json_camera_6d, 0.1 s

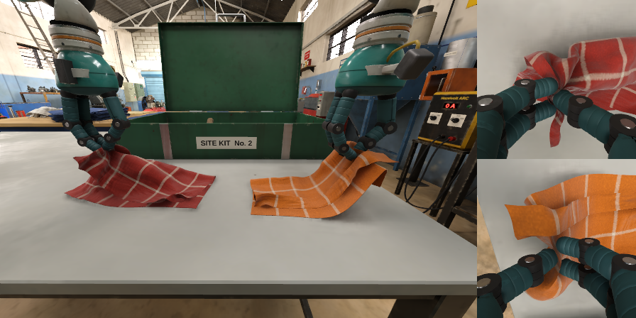R 192 -15 286, 0 94 34, -100 -2 5, 0, tips 0 -7 143, 12 8 144, -12 8 145. L -250 -28 319, -1 94 33, 100 3 -5, 0, tips 0 6 143, 12 -7 145, -12 -7 145. Base. Head 0 20. Camera 172, 0 -94 -34
{"right": {"position": [0.192, -0.015, 0.286], "rotation": [-0.052, 0.342, -0.938, -0.999, -0.022, 0.048], "gripper": 0.000, "thumb": [0.000, -0.007, 0.143], "index": [0.012, 0.008, 0.144], "middle": [-0.012, 0.008, 0.145]}, "left": {"position": [-0.250, -0.028, 0.319], "rotation": [0.057, -0.333, 0.941, 0.998, 0.026, -0.051], "gripper": 0.000, "thumb": [0.000, 0.006, 0.143], "index": [0.012, -0.007, 0.145], "middle": [-0.012, -0.007, 0.145]}, "base": [0.000, 0.000, 0.000], "head": [0.000, 0.348]}

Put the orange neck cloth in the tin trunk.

{"right": {"position": [0.192, -0.015, 0.286], "rotation": [-0.052, 0.342, -0.938, -0.999, -0.022, 0.048], "gripper": 0.000, "thumb": [0.000, -0.001, 0.140], "index": [0.012, 0.003, 0.143], "middle": [-0.012, 0.003, 0.143]}, "left": {"position": [-0.251, -0.025, 0.320], "rotation": [0.057, -0.333, 0.941, 0.998, 0.026, -0.051], "gripper": 0.000, "thumb": [0.000, -0.001, 0.139], "index": [0.012, -0.001, 0.142], "middle": [-0.012, -0.001, 0.143]}, "base": [0.000, 0.000, 0.000], "head": [0.002, 0.349]}
